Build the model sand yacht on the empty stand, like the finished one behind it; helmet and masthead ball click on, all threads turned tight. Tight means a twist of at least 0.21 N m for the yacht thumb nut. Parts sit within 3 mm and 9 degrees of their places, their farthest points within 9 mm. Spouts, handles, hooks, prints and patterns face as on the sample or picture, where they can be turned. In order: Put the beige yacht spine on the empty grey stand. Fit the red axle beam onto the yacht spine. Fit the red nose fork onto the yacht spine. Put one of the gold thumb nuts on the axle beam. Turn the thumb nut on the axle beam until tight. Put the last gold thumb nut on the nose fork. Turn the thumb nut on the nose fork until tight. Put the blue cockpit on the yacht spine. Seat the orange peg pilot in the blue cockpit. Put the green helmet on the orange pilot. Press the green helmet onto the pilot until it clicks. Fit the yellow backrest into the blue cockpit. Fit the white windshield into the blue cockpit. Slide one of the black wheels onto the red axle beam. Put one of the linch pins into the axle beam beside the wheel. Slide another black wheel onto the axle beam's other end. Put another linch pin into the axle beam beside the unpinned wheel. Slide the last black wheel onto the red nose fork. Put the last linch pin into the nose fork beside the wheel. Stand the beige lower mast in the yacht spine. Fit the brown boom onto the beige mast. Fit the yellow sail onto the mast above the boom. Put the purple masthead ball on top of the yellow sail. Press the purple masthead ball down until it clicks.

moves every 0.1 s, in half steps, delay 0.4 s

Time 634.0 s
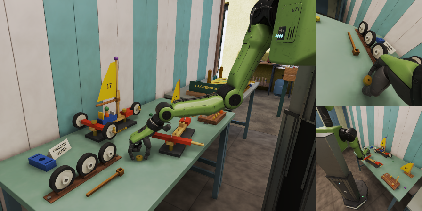C518 R481617445500600500401500486022t515521624i515572626m506543574r490540566e574554466

Rt499505500i500494500
Rt500504499i500495499
Rt501511497i502488496m500500498r500500498
Rt502519494i503482493m500500497r500500497
Rt502521494i503481493m500500497
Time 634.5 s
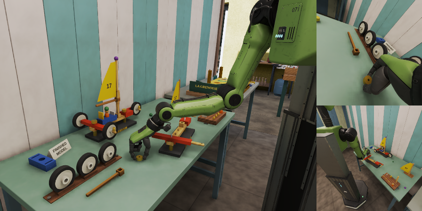C518 R481617445500600500401500486013t515526625i515565626m506543574r490540566e574554466

Rt502522493i503480493m500500497r500500497
Rm500500497r500500497
Rm500500497
Rm500500497r500500497
R500498500
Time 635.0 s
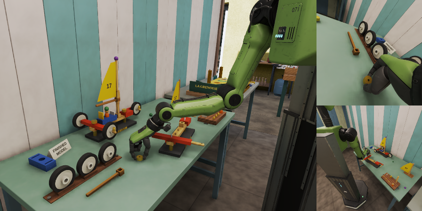C518 R481617445500600500401500486011t515527624i515563625m507544571r490540563e574554466

R500490500500500500500m500500497r500501497
R498478500
R494464501500502500500m500500497r500501498
R492452503
R494434513500506498500
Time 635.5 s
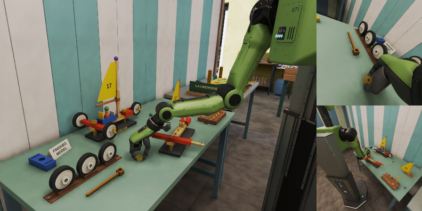C518 R481617445500600500401500486011t515528624i515563625m507544567r490540559e574554466

R499420526499510496500t503521494m500501498r500501499
R514420543499518494500
R528428559501524492500
R539440570501528492500
R546454577501532492500
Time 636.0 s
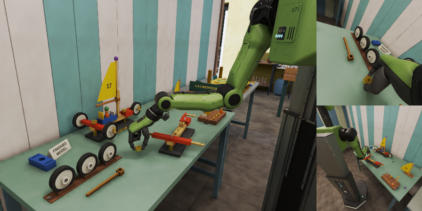C518 R479604447501600500401501489011t515528624i515563626m507544564r490542557e574554468

R550468578501534492500
R552474578503536492500
R554482576503536494500
R554486574503534496500
R554490574506534497500
